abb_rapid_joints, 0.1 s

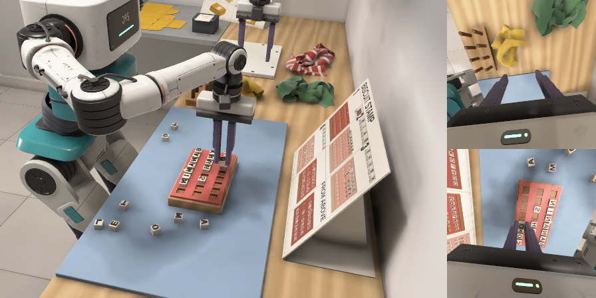R joints 88 45 -83 100 -91 96 147, 471 -214 93, 0 -1 -100, -100 3 0, 17. L joints 125 40 -116 92 -64 87 135, 482 227 204, 0 0 -100, 100 -2 0, 77. Torso joints 287. Base. Camera 602 -1035 664, -13 83 -55, 98 19 5
T_ROB_R: MoveAbsJ [87.8,44.9,-83.4,100.4,-91.0,95.5,146.8], vmax, fine, tool0;
T_ROB_R: g_MoveTo 16.9;
T_ROB_L: MoveAbsJ [125.2,40.2,-116.1,92.4,-64.1,87.5,134.6], vmax, fine, tool0;
T_ROB_L: g_MoveTo 76.5;
Set_torso [286.9];
Set_base [0.0,0.0,0.0];

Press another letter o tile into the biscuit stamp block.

T_ROB_R: MoveAbsJ [86.9,44.8,-83.6,100.3,-91.3,94.7,146.5], vmax, fine, tool0;
T_ROB_R: g_MoveTo 0.0;
Set_base [0.1,0.1,0.0];
